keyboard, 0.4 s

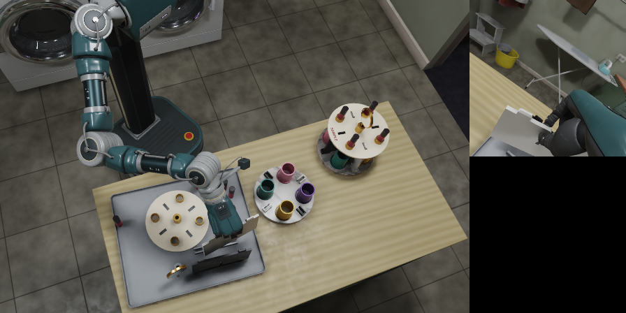R 77 1157 311, 16 98 -6, 41 -12 -90, 0, tips 15 38 124, 16 53 125, 6 44 64, -10 41 57, -21 40 52. Base. Camera 2175, 6 91 42, 100 -7 0

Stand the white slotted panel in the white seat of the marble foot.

> d63 r25 w60 q5 middle 0 1 -1 ring -1 1 -1 little 0 2 0
